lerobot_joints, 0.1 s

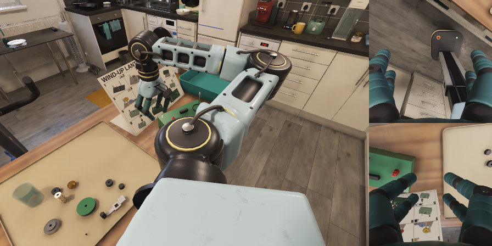R joints 86 128 -79 121 -84 95 119, 220 -533 233, 0 -1 -100, 59 81 -1, 39, tips 19 -28 130, 19 27 131, -19 27 131, -19 -27 131. L joints 125 68 -94 129 -61 104 -26, 328 227 344, 0 0 -100, 0 -100 0, 112, tips 19 66 131, 19 -66 131, -19 -66 131, -19 66 131. Torso joints 800. Base. Head -83 44. Camera 61 -82 624, 9 -71 -69, -99 -12 0
{"right_j1.pos": 85.8, "right_j2.pos": 128.5, "right_j3.pos": -79.2, "right_j4.pos": 121.4, "right_j5.pos": -84.4, "right_j6.pos": 95.0, "right_j7.pos": 119.3, "right_grip.pos": 35, "right_thumb_x.pos": 18.5, "right_thumb_y.pos": -27.5, "right_thumb_z.pos": 130.5, "right_index_x.pos": 18.6, "right_index_y.pos": 27.3, "right_index_z.pos": 130.7, "right_middle_x.pos": -18.6, "right_middle_y.pos": 27.5, "right_middle_z.pos": 130.6, "right_ring_x.pos": -18.6, "right_ring_y.pos": -27.4, "right_ring_z.pos": 130.8, "left_j1.pos": 125.0, "left_j2.pos": 67.9, "left_j3.pos": -93.9, "left_j4.pos": 128.9, "left_j5.pos": -61.3, "left_j6.pos": 103.5, "left_j7.pos": -25.9, "left_grip.pos": 100, "left_thumb_x.pos": 18.6, "left_thumb_y.pos": 66.1, "left_thumb_z.pos": 131.0, "left_index_x.pos": 18.6, "left_index_y.pos": -66.1, "left_index_z.pos": 131.0, "left_middle_x.pos": -18.6, "left_middle_y.pos": -66.1, "left_middle_z.pos": 131.0, "left_ring_x.pos": -18.6, "left_ring_y.pos": 66.1, "left_ring_z.pos": 131.0, "t1.pos": 799.6, "forward.pos": 0.0, "left.pos": 0.0, "turn_left.pos": 0.0, "pan.pos": -83.1, "tilt.pos": 43.9}

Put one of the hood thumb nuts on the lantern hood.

{"right_j1.pos": 84.8, "right_j2.pos": 116.4, "right_j3.pos": -80.5, "right_j4.pos": 125.9, "right_j5.pos": -85.3, "right_j6.pos": 92.7, "right_j7.pos": 108.6, "right_grip.pos": 35, "right_thumb_x.pos": 18.5, "right_thumb_y.pos": -27.6, "right_thumb_z.pos": 130.4, "right_index_x.pos": 18.6, "right_index_y.pos": 27.4, "right_index_z.pos": 130.6, "right_middle_x.pos": -18.6, "right_middle_y.pos": 27.6, "right_middle_z.pos": 130.6, "right_ring_x.pos": -18.6, "right_ring_y.pos": -27.5, "right_ring_z.pos": 130.8, "left_j1.pos": 125.1, "left_j2.pos": 67.9, "left_j3.pos": -93.8, "left_j4.pos": 128.8, "left_j5.pos": -61.2, "left_j6.pos": 103.6, "left_j7.pos": -25.9, "left_grip.pos": 100, "left_thumb_x.pos": 18.6, "left_thumb_y.pos": 66.1, "left_thumb_z.pos": 131.0, "left_index_x.pos": 18.6, "left_index_y.pos": -66.1, "left_index_z.pos": 131.0, "left_middle_x.pos": -18.6, "left_middle_y.pos": -66.1, "left_middle_z.pos": 131.0, "left_ring_x.pos": -18.6, "left_ring_y.pos": 66.1, "left_ring_z.pos": 131.0, "t1.pos": 798.7, "forward.pos": 0.0, "left.pos": 0.0, "turn_left.pos": 0.0, "pan.pos": -82.9, "tilt.pos": 43.9}
